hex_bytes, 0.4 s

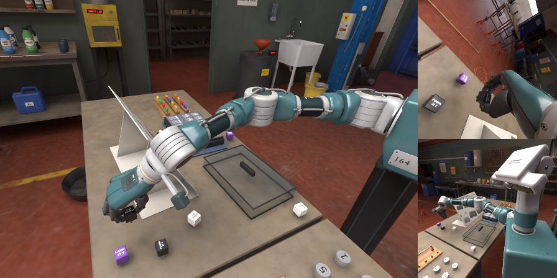R -173 451 371, -14 95 28, -89 0 -45, 23, tips 14 27 124, 24 65 126, 7 66 125, -10 40 61, -21 40 55. Base. Camera 545, 3 53 85, 100 -5 0

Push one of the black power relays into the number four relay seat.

8B742A5A48B67F3A49E9180080080080080080080080080080280C7DF7FB80D7E2800800800
